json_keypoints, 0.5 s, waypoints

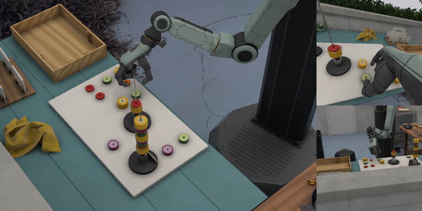R 516 -373 822, 28 32 -91, 76 -66 0, 35, tips 19 19 135, 21 94 136, 8 53 89, -14 49 78. Camera 1543 618 2275, -51 -43 -74, -64 77 -1
{"arm": {"points": [483.0, -410.8, 930.7, 495.4, -354.7, 821.8, 537.1, -390.8, 821.9], "thumb": [19.2, 19.0, 134.6], "index": [20.7, 93.8, 136.0], "middle": [7.8, 52.8, 88.6], "ring": [-13.6, 48.9, 78.5]}}

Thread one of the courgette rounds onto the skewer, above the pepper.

{"arm": {"points": [477.7, -416.6, 925.8, 489.6, -360.7, 816.7, 531.1, -396.6, 816.7], "thumb": [20.2, 18.9, 134.8], "index": [20.7, 93.7, 136.0], "middle": [7.8, 52.9, 89.3], "ring": [-13.6, 48.4, 79.4]}}
